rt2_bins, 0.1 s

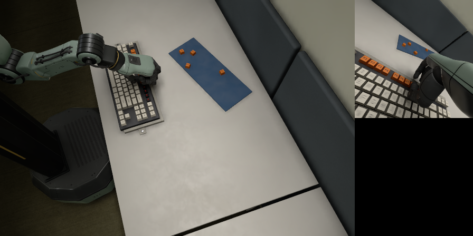R 477 -203 828, 0 0 -100, 97 -25 0, 5, tips 22 40 125, 24 75 130, 8 52 89, -13 49 80. Camera 370 -762 1620, 16 41 -90, 89 -46 -5

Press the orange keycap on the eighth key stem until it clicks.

0 129 129 135 128 128 128 239 128 127 128 128 128 128 128 128 128 128 128 128
